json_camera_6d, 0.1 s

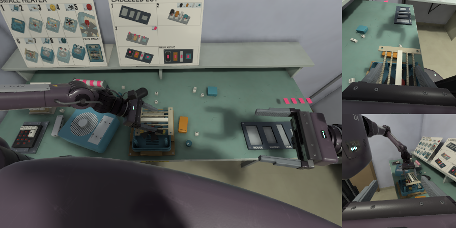R 224 48 363, -96 -6 28, 19 -87 45, 110. L -72 22 626, 77 32 55, 0 86 -50, 83. Base. Camera 701, 0 -50 -86
{"right": {"position": [0.224, 0.048, 0.363], "rotation": [-0.218, -0.488, -0.845, 0.187, -0.871, 0.454], "gripper": 0.110}, "left": {"position": [-0.072, 0.022, 0.626], "rotation": [0.637, -0.390, -0.664, 0.004, 0.864, -0.503], "gripper": 0.083}, "base": [0.000, 0.000, 0.000]}

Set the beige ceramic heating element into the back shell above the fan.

{"right": {"position": [0.223, 0.048, 0.363], "rotation": [-0.216, -0.488, -0.846, 0.187, -0.871, 0.455], "gripper": 0.110}, "left": {"position": [-0.095, 0.037, 0.631], "rotation": [0.638, -0.392, -0.663, 0.002, 0.862, -0.507], "gripper": 0.073}, "base": [0.000, 0.000, 0.000]}
